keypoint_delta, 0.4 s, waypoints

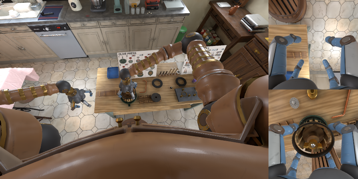R -58 795 348, 0 100 0, 58 0 -82, 140, tips 0 -79 179, 79 0 179, 0 80 179, -80 0 179. L -452 810 263, 0 100 0, -63 0 -78, 118, tips 0 69 179, 68 0 179, 0 -69 179, -69 0 179. Base. Camera 1742, 0 91 42, 100 0 0

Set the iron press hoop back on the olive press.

R499506501510500487492499510t499518499i467504496m498463495r536503495 L500500500497500496503500503i500500500m500500500r500500500 B500500500
